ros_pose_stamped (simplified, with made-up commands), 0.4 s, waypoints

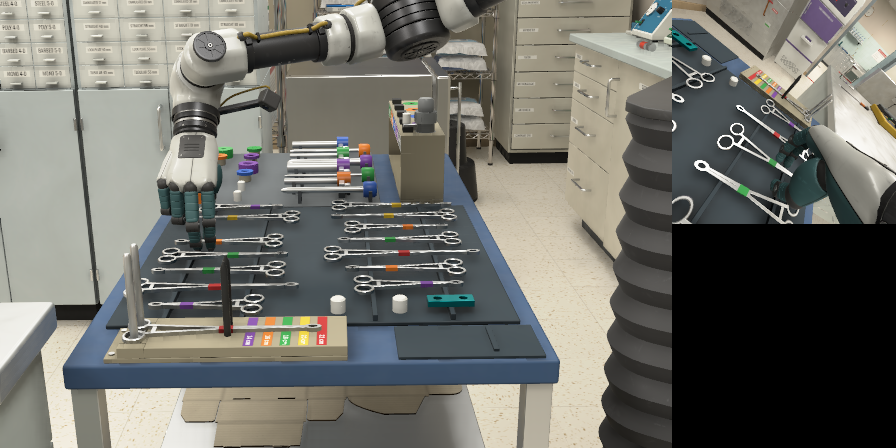R 370 -623 58, 0 0 -100, 82 57 0, 24, tips 15 28 125, 24 66 125, 6 66 125, -10 40 66, -22 39 59. Base. Camera 1166 154 426, -78 -55 -31, -57 82 -1
pose: {position: {x: 0.3700, y: -0.6229, z: 0.0576}, orientation: {x: -0.463, y: -0.886, z: -0.001, w: 0.001}}
gripper: {position: 0.0237}
thumb: {thumb_x: 0.0150, thumb_y: 0.0275, thumb_z: 0.1246}
index: {index_x: 0.0237, index_y: 0.0659, index_z: 0.1251}
middle: {middle_x: 0.0063, middle_y: 0.0664, middle_z: 0.1253}
ring: {ring_x: -0.0097, ring_y: 0.0404, ring_z: 0.0660}
little: {little_x: -0.0217, little_y: 0.0395, little_z: 0.0593}
base: {forward: 0.0000, left: 0.0000, turn_left: 0.000}

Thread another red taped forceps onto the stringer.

pose: {position: {x: 0.3697, y: -0.6230, z: 0.0581}, orientation: {x: -0.464, y: -0.886, z: -0.001, w: 0.001}}
gripper: {position: 0.0247}
thumb: {thumb_x: 0.0150, thumb_y: 0.0262, thumb_z: 0.1242}
index: {index_x: 0.0237, index_y: 0.0663, index_z: 0.1250}
middle: {middle_x: 0.0063, middle_y: 0.0672, middle_z: 0.1251}
ring: {ring_x: -0.0097, ring_y: 0.0404, ring_z: 0.0662}
little: {little_x: -0.0215, little_y: 0.0395, little_z: 0.0594}
base: {forward: 0.0148, left: 0.0051, turn_left: 0.071}
